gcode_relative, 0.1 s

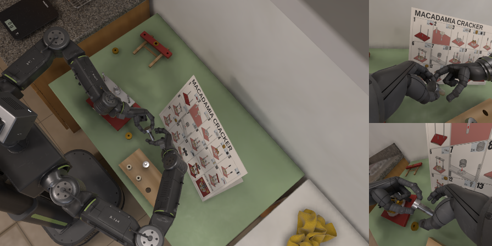R 436 -201 111, -34 82 -47, 91 17 -37, 48, tips 12 9 105, 20 69 105, 6 70 105, -8 34 56, -18 33 50. L 439 -170 132, -12 -74 -66, -99 6 12, 22, tips 12 -20 104, 20 -54 105, 5 -56 105, -9 -36 47, -18 -35 43. Base. Camera 186 -569 1550, 25 21 -94, 74 -67 4

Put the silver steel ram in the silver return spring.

T1 G91 G1 X2.2 Y-6.2 Z2.5 A0.0 B0.0 C0.0 S47.5
T2 G91 G1 X0.0 Y0.0 Z0.0 A0.0 B0.0 C0.0 S7.6
T2 M100 (middle) 0.0 1.2 -0.6
